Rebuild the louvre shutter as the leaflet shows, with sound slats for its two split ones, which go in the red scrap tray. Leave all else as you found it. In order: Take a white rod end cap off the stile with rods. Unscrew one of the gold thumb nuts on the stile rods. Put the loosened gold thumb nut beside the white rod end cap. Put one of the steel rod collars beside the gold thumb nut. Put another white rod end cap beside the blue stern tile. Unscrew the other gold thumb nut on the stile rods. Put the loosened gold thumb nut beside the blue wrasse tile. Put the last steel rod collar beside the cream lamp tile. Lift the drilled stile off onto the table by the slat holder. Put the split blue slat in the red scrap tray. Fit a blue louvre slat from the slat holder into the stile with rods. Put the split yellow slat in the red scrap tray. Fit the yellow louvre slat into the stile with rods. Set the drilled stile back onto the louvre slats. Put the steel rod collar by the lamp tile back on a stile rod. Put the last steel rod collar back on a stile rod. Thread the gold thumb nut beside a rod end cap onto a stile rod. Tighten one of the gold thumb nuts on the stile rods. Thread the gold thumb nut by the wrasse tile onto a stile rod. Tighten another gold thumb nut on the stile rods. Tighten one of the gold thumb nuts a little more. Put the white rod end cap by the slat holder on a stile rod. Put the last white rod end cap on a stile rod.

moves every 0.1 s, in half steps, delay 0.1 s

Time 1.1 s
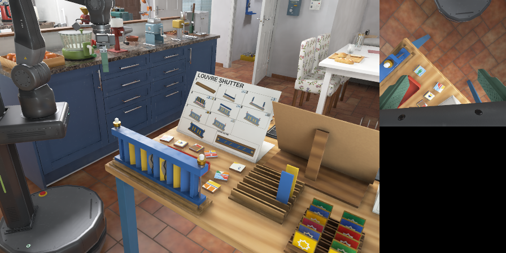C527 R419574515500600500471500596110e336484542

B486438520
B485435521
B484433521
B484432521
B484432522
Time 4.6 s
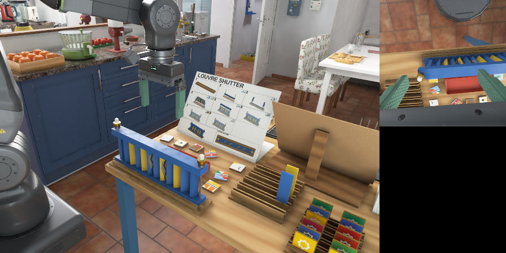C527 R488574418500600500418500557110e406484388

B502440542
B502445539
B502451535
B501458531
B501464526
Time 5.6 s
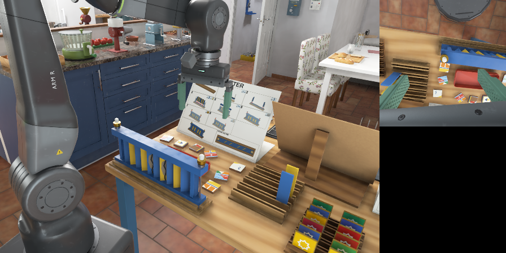C527 R511574417500600500408500540110e436484372

hold
hold
R500496500500502500460
R498482499500518500460
R498468499500536500460
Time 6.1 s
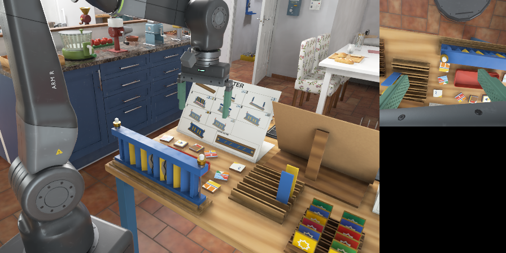C527 R510571417500600500413500549098e436484372

R499456502500552500460
R499454504500562500460
R500468506500554500461
R502490509500544500500
R502514509500550500500
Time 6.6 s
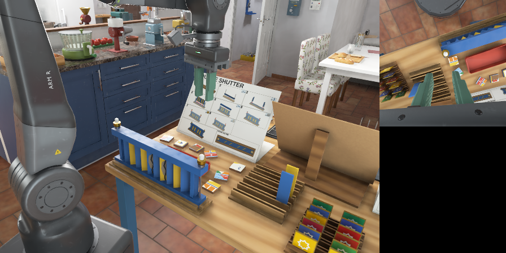C527 R511564419500600500443500582030e435484371

R500530508500564500500
R500542506500578500500
R501546504500590500500
R501546504500594500500
R499546504500594500500
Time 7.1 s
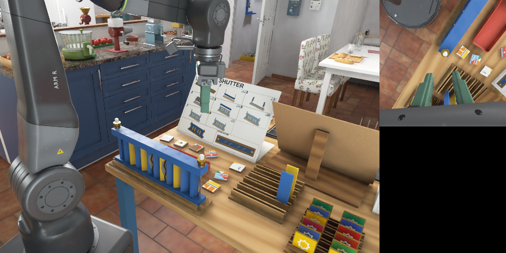C527 R511576421500600500524500597030e438485374

R499546504500596500500
R499546502501596498500
R499546502501594498500
R499548502500594500500
R499550502500596500500
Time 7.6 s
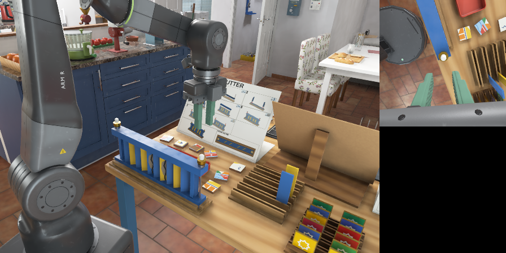C527 R512590421500600500592501540030e443486379

R498554499500594500500
R498558499501590498500
R500558500501584498500
R499546502500564500500
R498532499500544500500
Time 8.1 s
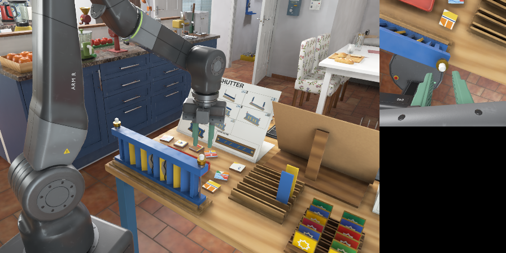C527 R512603422500600500596500472030e449488385

R498518499501522498500
hold
R498498499500500500500
hold
R498500499
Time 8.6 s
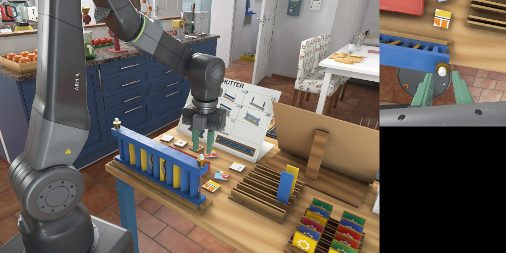C527 R512606422500600500593500462030e450488386

R498512499
R498524499
R498526499
R498522499
R498514499
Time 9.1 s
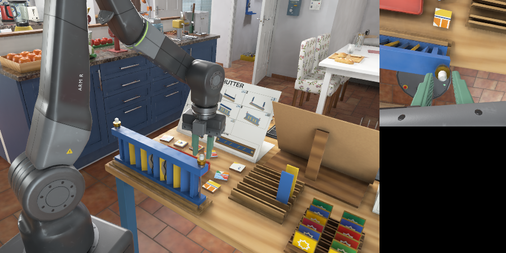C527 R511611422500600500593500462030e453489388

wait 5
R498498499
hold
hold
R498498499500500500494
hold
hold
R498500499
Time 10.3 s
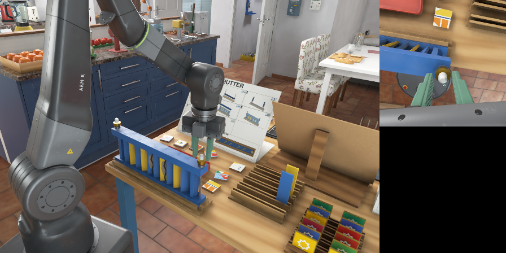C527 R511611422500600500593500463029e453489389

R498500499500500500494
hold
R499500498500500500494
hold
R498500499500500500495
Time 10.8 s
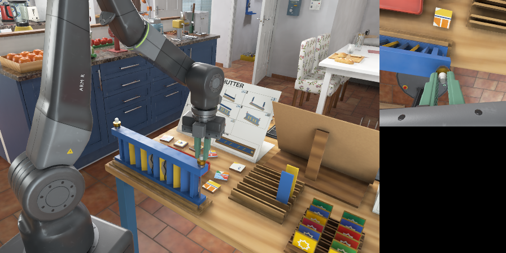C527 R511612422500600500593500463013e453489389

hold
R499500498
R501500496
R503498495
R503496495
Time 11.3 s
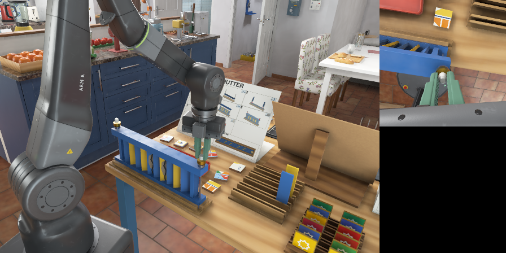C527 R511612422499600500593501462013e453489389

R503492497
R501488498
R498488499
R498494499
hold
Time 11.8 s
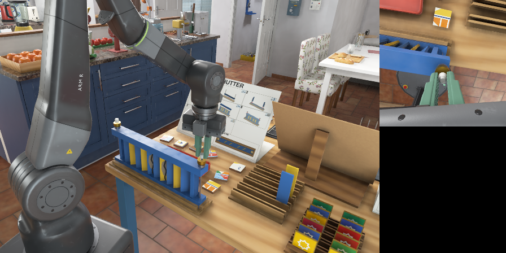C527 R512610421500600500593500462013e452489388

hold
R501482498
R507468496
R528468489
R552482483
R573510476
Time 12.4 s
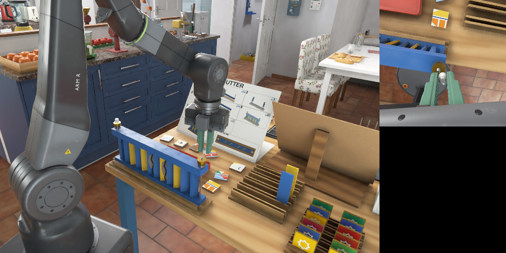C527 R516604420500600500593500463013e453489386

R583536471
R578560473
R565576476501500498500
R551588481
R539596486
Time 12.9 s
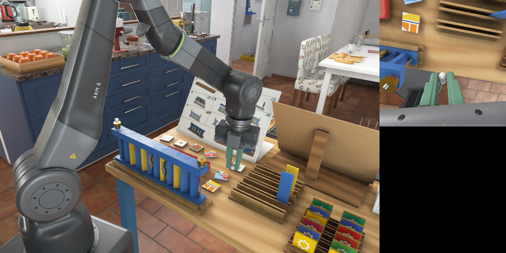C527 R536619413499600500593501462013e475498393

R527602491
R519602493
R510600494
R505592497
R501572498
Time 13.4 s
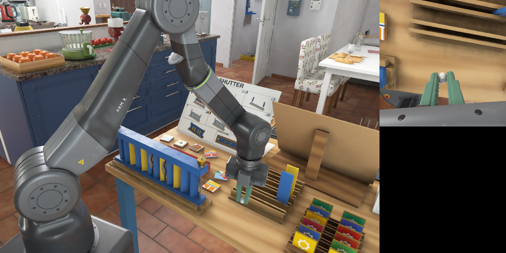C527 R543647411499600500593501462013e493513402

R499548498
R499522498
hold
R498498499
hold
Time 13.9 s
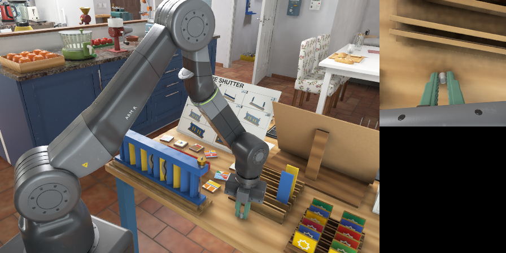C527 R543656411500600500593500462013e497517403

R498498499500500500527
hold
hold
hold
R496496499
R496480499
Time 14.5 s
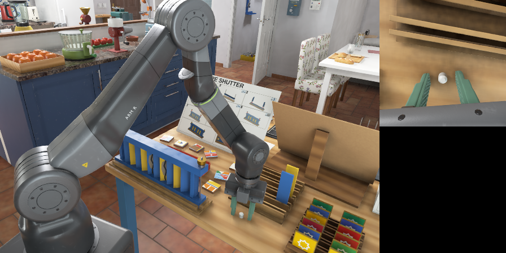C527 R543656411500600500593500462040e497517403

R498460499
R498436499500502500500
R494418500500504500500
R489404503500506500500
R484400504500508500500
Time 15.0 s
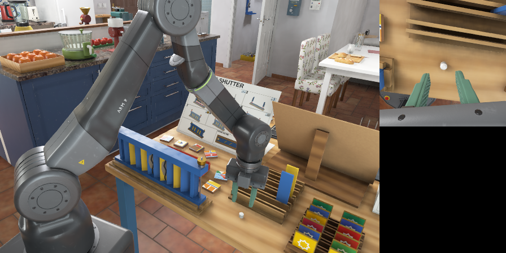C527 R542638411500600500592500460040e486506398

R479400507500510500500
R471402509500510500500
R460404512500510500500
R448412517500510500500
R434426523500510500500
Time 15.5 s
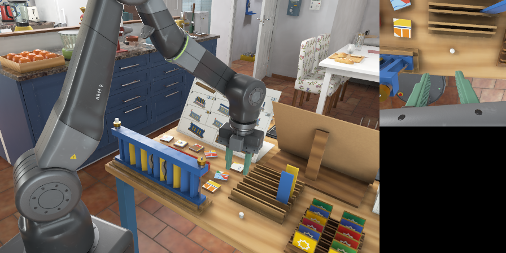C527 R533611414500600500587500451040e466493390

R420444526499510502500
R416470527499508502500
R418496526500508500500
R441516519
R466522511499502502500
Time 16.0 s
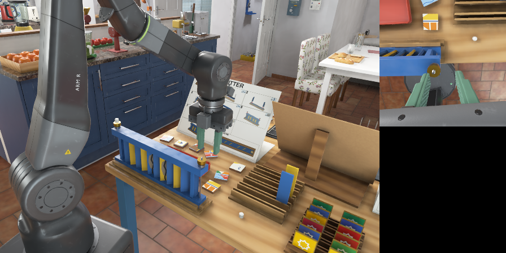C527 R512606421501600500583499445040e450488386

R484516504
R496506501
hold
hold
R498514499
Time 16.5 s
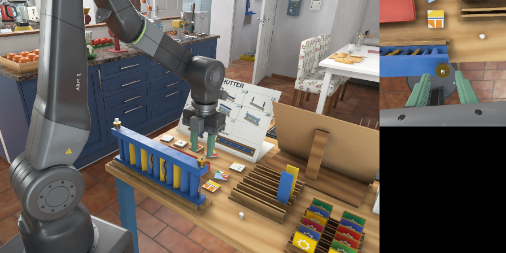C527 R511607422500600500583500445040e451488387

R498532499
R500538500
R500532500
R498518499
hold
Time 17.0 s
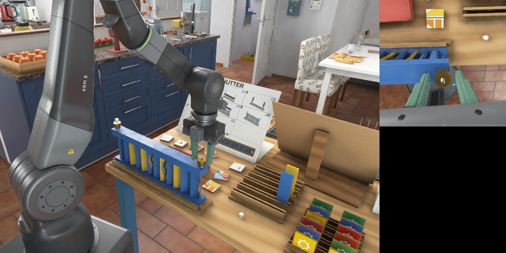C527 R511615422500600500583500445040e455490391

hold
hold
R500500500500500500460
hold
hold
R499498498
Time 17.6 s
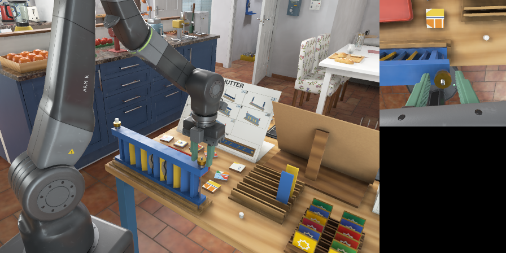C527 R512616422499600500583500445027e455490391

hold
hold
R498498499501474498500
R498498499500426500500
R498498499500394500500
R499498498500384500500
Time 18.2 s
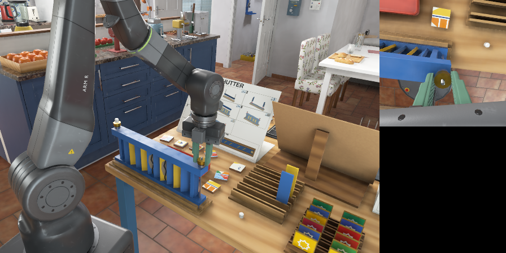C527 R512616422500600500598500478026e455490391

R499498498500382500500
R499498498500382500500
R499498498500382500500
R498498499500382500500
R498498499500382500500
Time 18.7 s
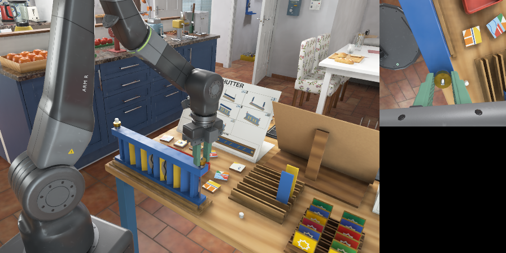C527 R511616422500600500562500578026e455490391

R498498499500382500500
R501498498500382500500
R500498500500382500500
R500498500500382500500
R498498499500382500500
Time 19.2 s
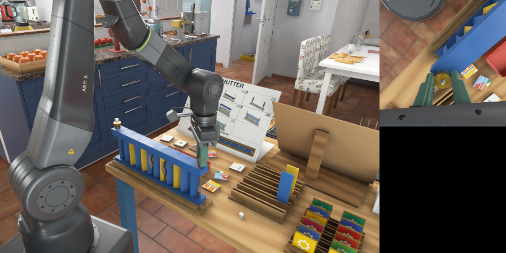C527 R511616422500600500456500590026e455490391

R498498499500382500500
R498498499500382500500
R498498499500382500500
R498498499500382500500
R498498499500384500500
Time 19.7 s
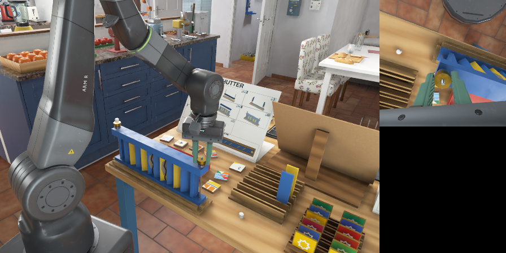C527 R512616422500600500400500498026e455490390

R498498499500384500500
R498498499500382500500
R498498499500382500500
R498498499500382500500
R498498499500382500500
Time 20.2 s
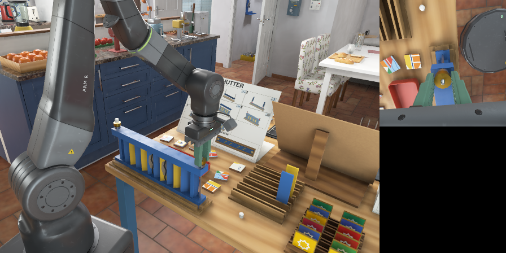C527 R512616422500600500458500409026e455490391

R498498499500382500500
R498498499500382500500
R498498499500410500500
R498498499500456500500
hold
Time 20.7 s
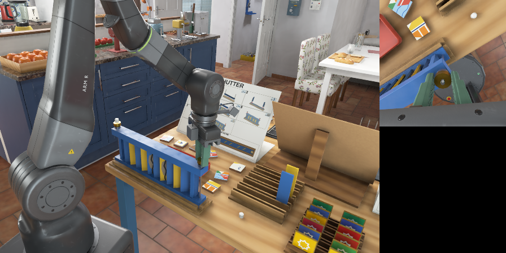C527 R512615422500600500550500414026e455490391

hold
R498498499500502500510
R498498499500502500508
hold
hold
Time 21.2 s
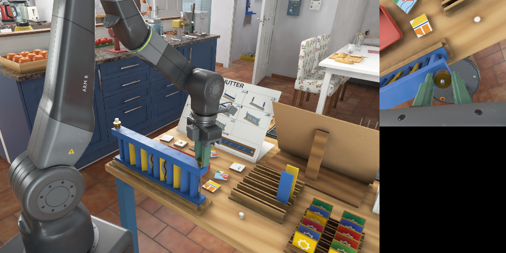C527 R512615422500600500552500414036e455490391

R498498499500508500500
R499500498500550500500
R499500498500594500500
R498500499500614500500
R498498499500616500500
